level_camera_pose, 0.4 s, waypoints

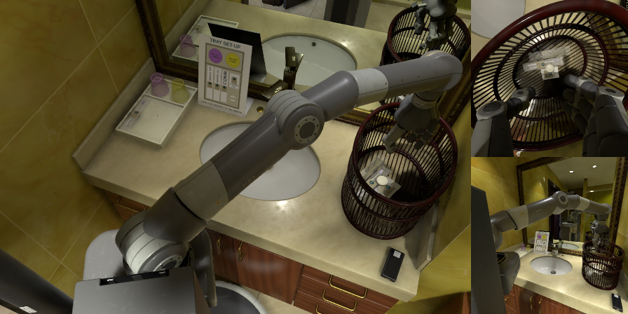R 445 930 690, 0 100 0, 88 0 48, 52, tips 0 -39 176, 30 36 178, 0 37 178, -30 37 178. Base. Camera 1184, -4 82 57, 100 5 0
R611732422500600500588500548052t500500500i500500500m500500500r500500500 B500500500

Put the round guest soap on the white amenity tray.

R610774423500600500588500548052r500499500
